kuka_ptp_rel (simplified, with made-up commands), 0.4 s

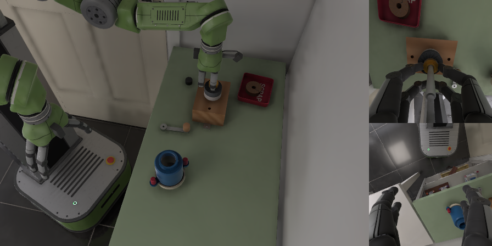R joints -17 -45 85 78 105 165 32, 374 -108 236, 0 0 -100, 0 100 0, 126, tips 18 -74 147, 18 74 147, -18 74 147, -18 -74 147. L joints 17 3 53 45 135 126 -129, 534 337 136, -1 0 -100, 39 -92 0, 23, tips 19 19 146, 18 -20 146, -18 -4 141, -18 5 141. Torso joints 762. Base. Camera 824 -255 918, -29 45 -84, 85 53 0

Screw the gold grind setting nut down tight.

R: PTP_REL {A1 0.02, A2 0.06, A3 -0.02, A4 -0.06, A5 0.01, A6 -0.01, A7 -0.01}
L: PTP_REL {A1 0.34, A2 -0.35, A3 1.49, A4 -1.74, A5 0.51, A6 -1.01, A7 -11.76}
L: GRIP(8.0)
